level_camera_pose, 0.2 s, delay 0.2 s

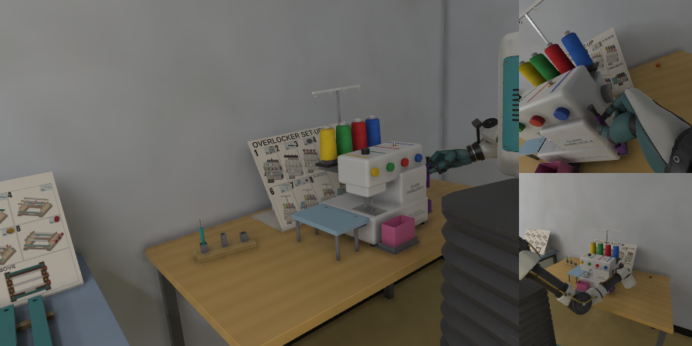R 546 374 1282, -84 46 -28, -32 -1 95, 1, tips 16 34 124, 16 57 126, 6 44 67, -10 42 59, -21 41 54. Base. Camera 1277, -3 25 97, 99 10 0
R636593571416546472468499595001t500500500i500500500m500500500r500500500l500500500 B500500500

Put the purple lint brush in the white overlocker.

R635602570419547465460500592000t500506498i501494497
